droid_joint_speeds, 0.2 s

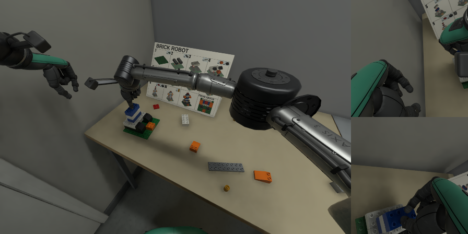R joints 92 -4 -91 63 58 -63 53, 569 169 122, 0 0 -100, 93 37 0, 0, tips 15 36 124, 16 58 125, 6 44 75, -10 40 66, -21 39 60. L joints 82 78 -60 115 75 -74 31, 493 315 244, 1 0 -100, -100 9 -1, 11, tips 15 -28 124, 15 -65 125, 7 -43 74, -10 -40 66, -21 -39 60. Torso joints 279. Base. Head -2 40. Camera 120 -4 487, 71 -3 -70, -4 -100 0

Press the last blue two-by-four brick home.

[-0.04, -0.01, -0.02, -0.03, -0.03, 0.03, 0.00, 0.99, 0.000, 0.000, 0.000, 0.000, 0.000, 0.000, 0.000, 0.000, 0.000, 0.000, 0.000, 0.000, 0.000, 0.000, 0.000, 0.00, 0.00, 0.00, -0.02, 0.01, 0.01, -0.01, 0.89, 0.000, 0.000, 0.000, 0.000, 0.000, 0.000, 0.000, 0.000, 0.000, 0.000, 0.000, 0.000, 0.000, 0.000, 0.000, -0.001, 0.000, 0.000, 0.00, 0.00, 0.00]
